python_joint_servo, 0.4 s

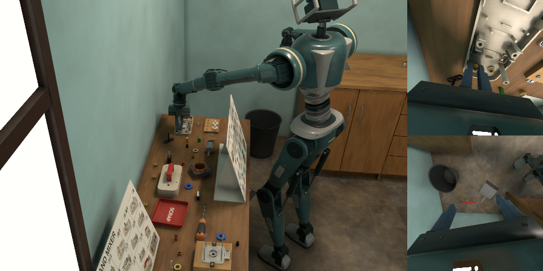R joints 59 58 -69 69 -103 80 -48, 498 -460 130, -1 -1 -100, -83 55 1, 92. L joints 70 29 -109 38 -88 71 -32, 531 383 26, -19 20 -96, -71 -71 -1, 12. Torso joints 476. Base. Camera -889 1630 1275, 58 -59 -56, -70 -71 2
right.servo_j([1.038, 1.020, -1.199, 1.199, -1.794, 1.401, -0.836])
right.gripper.move(0.092)
left.servo_j([1.224, 0.501, -1.908, 0.664, -1.534, 1.247, -0.551])
left.gripper.move(0.012)
torso.move(0.476)
base.move(0.000, 0.000, 0.000)

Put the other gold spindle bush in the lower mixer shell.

right.servo_j([1.038, 1.019, -1.200, 1.198, -1.794, 1.402, -0.836])
left.servo_j([1.221, 0.492, -1.907, 0.651, -1.533, 1.247, -0.554])
left.gripper.move(0.000)
